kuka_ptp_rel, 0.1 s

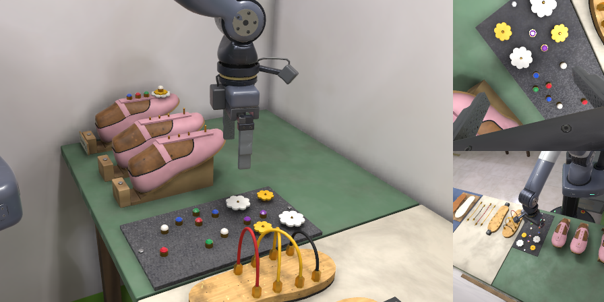R joints 32 44 80 0 55 1, 481 -263 147, 1 -1 -100, -54 -84 0, 110. Torso joints 549. Camera -65 -781 508, 64 63 -44, 71 -70 2

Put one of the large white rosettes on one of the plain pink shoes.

PTP_REL {A1 -0.14, A2 0.62, A3 -0.03, A4 -0.01, A5 -0.57, A6 0.66}
GRIP(70.0)
